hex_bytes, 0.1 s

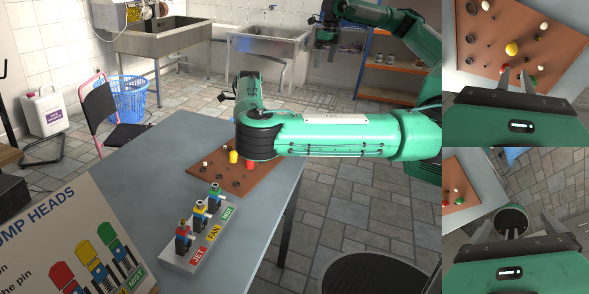R 419 325 1255, 0 100 0, 66 0 75, 110. L 102 536 993, 0 100 -1, 43 0 91, 24. Camera 642, 2 50 86, 100 -3 0

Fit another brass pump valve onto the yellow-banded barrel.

80080080080080080000080B890866800800800C7F
